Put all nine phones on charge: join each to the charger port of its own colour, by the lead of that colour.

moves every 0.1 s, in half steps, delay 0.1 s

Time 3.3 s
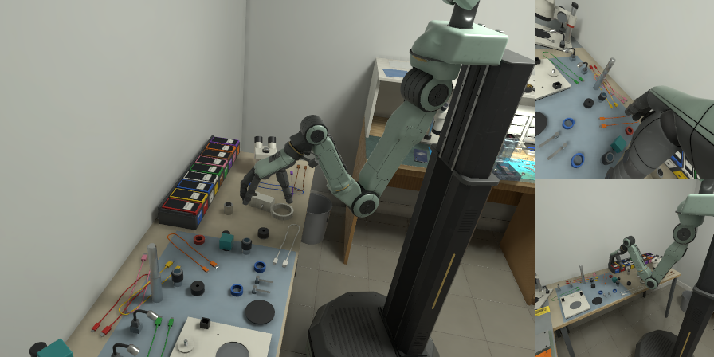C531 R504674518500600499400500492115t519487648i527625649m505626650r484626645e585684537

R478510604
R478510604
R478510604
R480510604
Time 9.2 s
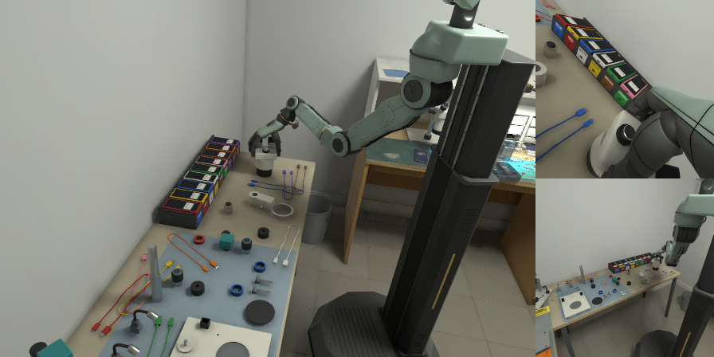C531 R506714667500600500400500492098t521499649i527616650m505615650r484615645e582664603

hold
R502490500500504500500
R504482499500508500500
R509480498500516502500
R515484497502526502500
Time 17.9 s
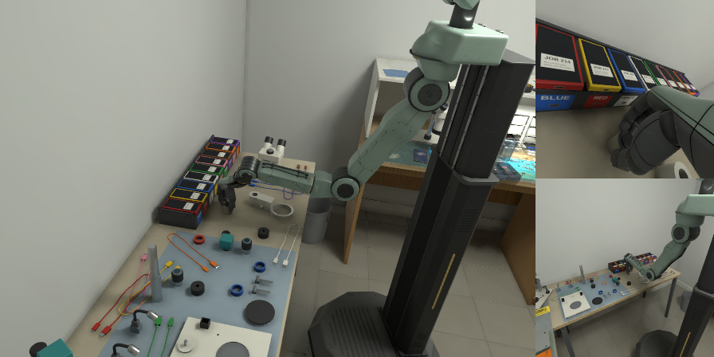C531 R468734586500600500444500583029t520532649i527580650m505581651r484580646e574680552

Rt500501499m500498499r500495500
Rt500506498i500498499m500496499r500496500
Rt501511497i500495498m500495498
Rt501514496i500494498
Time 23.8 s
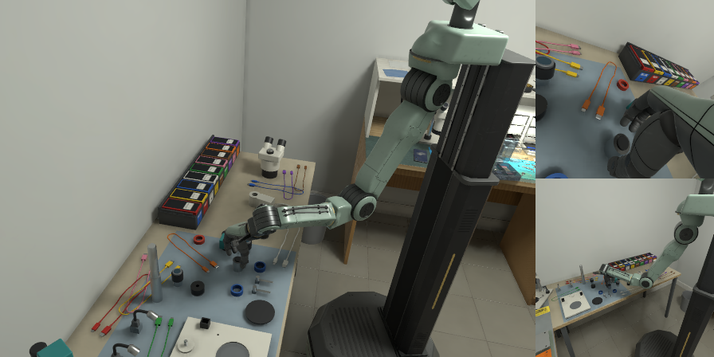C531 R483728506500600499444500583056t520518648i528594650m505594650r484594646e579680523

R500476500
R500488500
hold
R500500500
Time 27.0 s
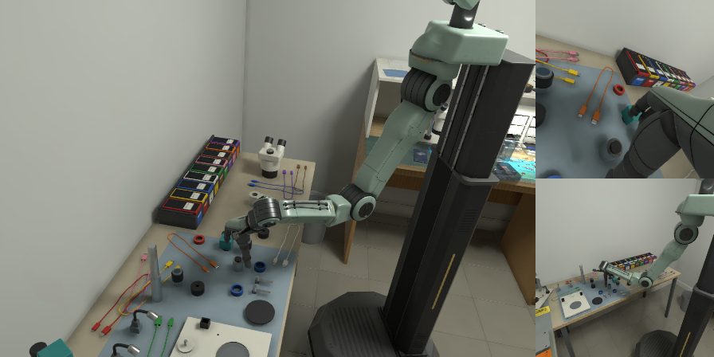C531 R483723506500600500444500583083t519487647i520625648m508553590r486548580e578680523

R498502510500492502500t500509501i500491501
R499504512497488503500t500511501i500489501
R497504514495486505500t500511500i500490500
R497504512497488503500t500510500i500490500
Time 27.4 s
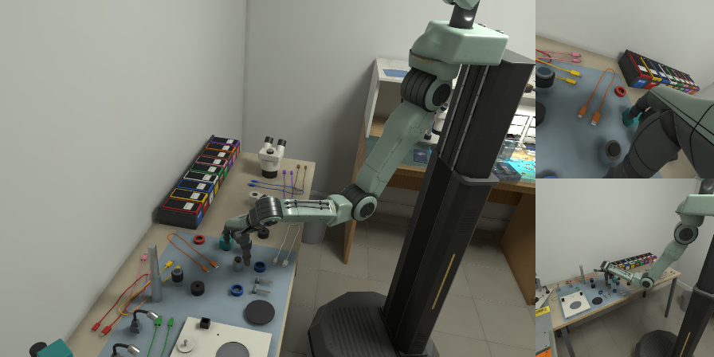C531 R482724508498600498438500579067t520497649i520614650m508553590r486548580e582682526

R498502508500492502500t500510500i500490500
R499500504500496502500t500509499i500490496
Rt500510493i500490490
Rt501512485i501490485
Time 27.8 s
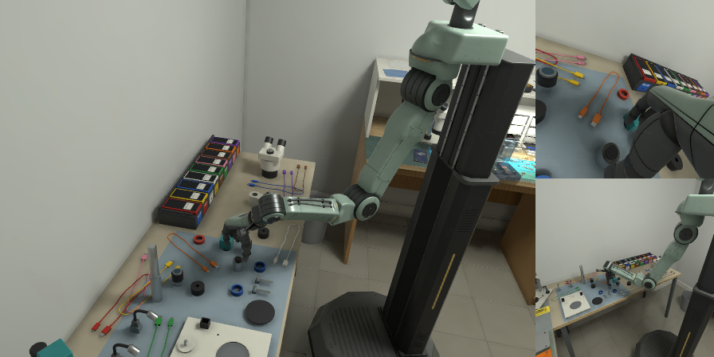C531 R482724510497600497434500575047t520510648i520599647m508553590r486548580e583683528

Rt502510483i502491485
Rt501506487i502491491
Rt501505494i502491497
Rt500507498i501490500
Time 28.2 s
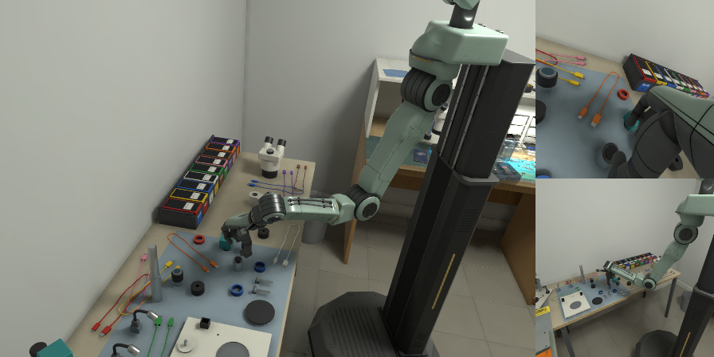C531 R482724510497600497434500576028t522522630i522587631m508553590r486548580e583683528

Rt500510499i501490500
Ri501494499
Rt501506500i501495500 B504500500
Rt501506500 B514500500
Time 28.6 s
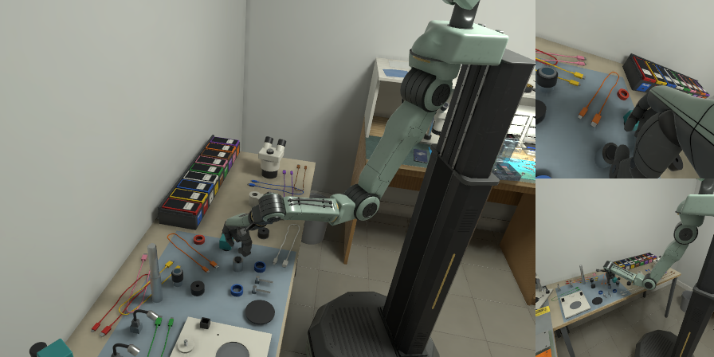C531 R482724510497600497434500576013t521532629i524576631m508553590r486548580e583683528

Rt501499499i501495498m500500499r500500499 B526500500
Rt500497500i500500499m500500499 B537500500
Rt500499500m499500500 B546500500
Rt500503500i499502501m500500501 B552500500
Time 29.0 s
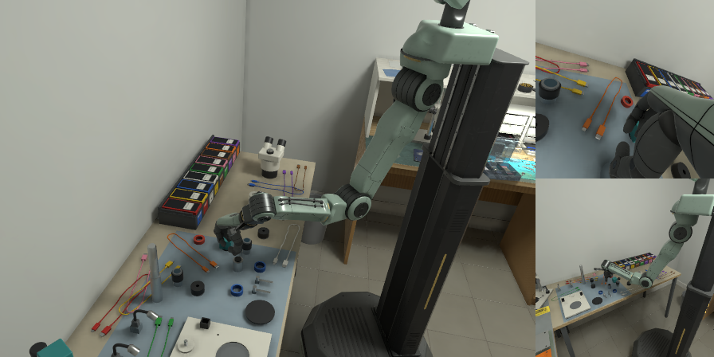C531 R472724509496600497434500576010t522534628i524572630m508553589r486548579e573683527

Rt500505500r500500501 B554500500
Rt500503499i500497499m501500500r501500500 B554500500
Rt501511496i502488495m500500497r500501497 B551500500
Rt500501500i500500501m499500500r500501500 B545500500
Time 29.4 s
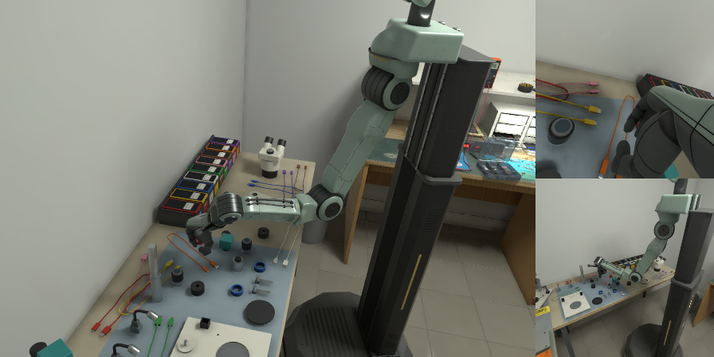C531 R445724507497600497434500576006t522538628i524572630m508552590r487548579e544683525

Ri499504502m500500501r500500501 B536500500
Rt499496502 B526500500
B513500500
hold
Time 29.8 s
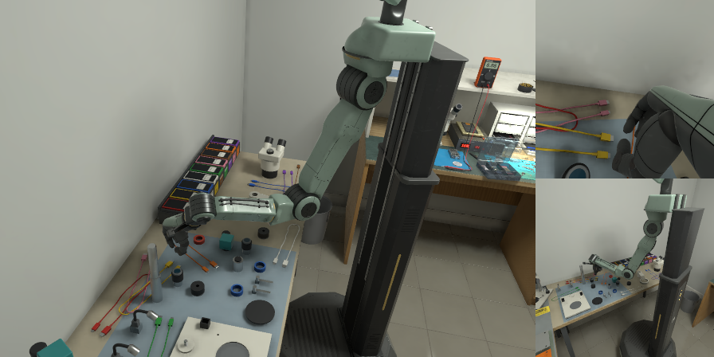C531 R430724505497600497435500576005t522539628i524574631m508553590r487549580e532683524

hold
hold
hold
hold
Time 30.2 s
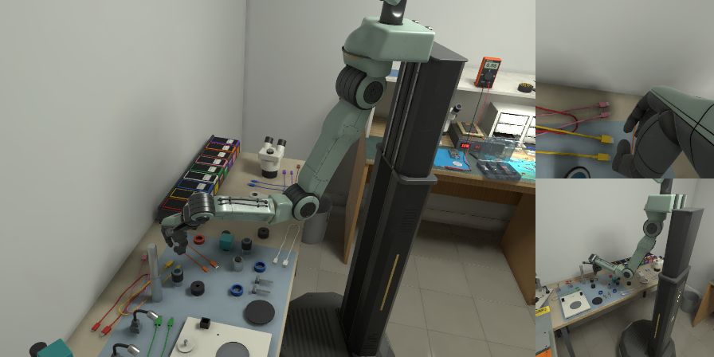C531 R431724506496600497434500576005t522539628i524574631m508553590r487549580e532683524

R499506506498494502500
R502510511497490503500
R501518516495484503500
R497526522493478505500
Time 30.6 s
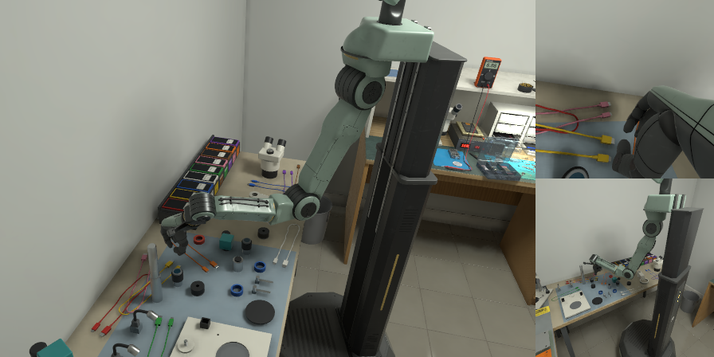C531 R431726507495600495430500572005t522539628i524574631m508553590r487549580e535684526

R496532526492472507500
R498532528492472507500
R498528526492474507500
R497524522494478507500
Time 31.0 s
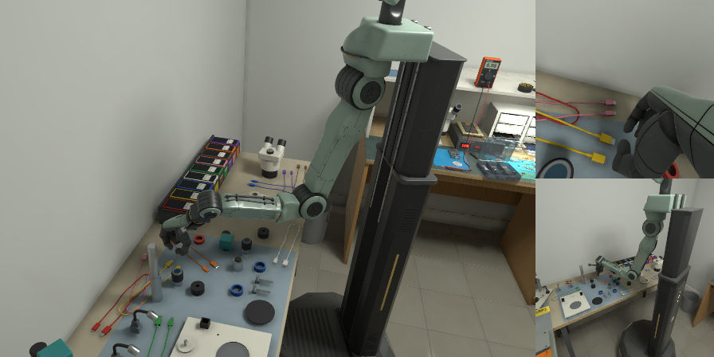C531 R430733512494599489417501556005t522539628i524574631m508553590r487549580e543687533

R499520516495484505500
R499514512495488503500
hold
hold
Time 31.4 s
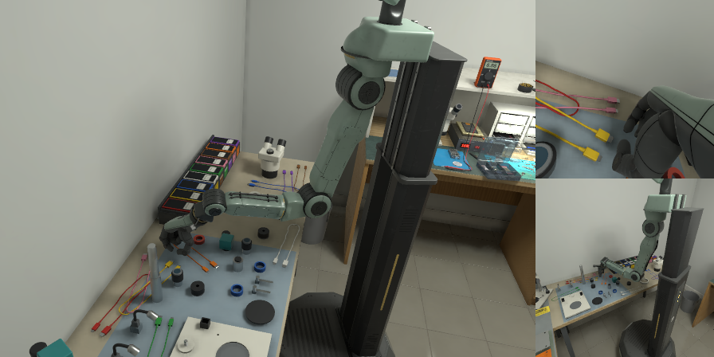C531 R430736515492598484411500546005t522539628i524574631m508553590r487549580e546688535

hold
hold
R492506488
R485510474
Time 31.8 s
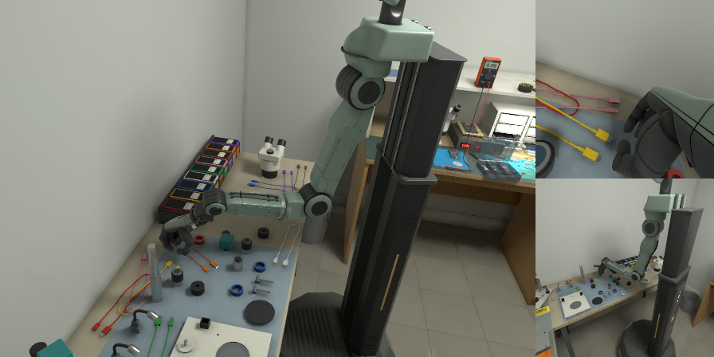C531 R429736515492598484411500546005t522539628i524574631m508553590r487549580e546688535

R481510467
R479512465
R479514463
R481512465502500500500
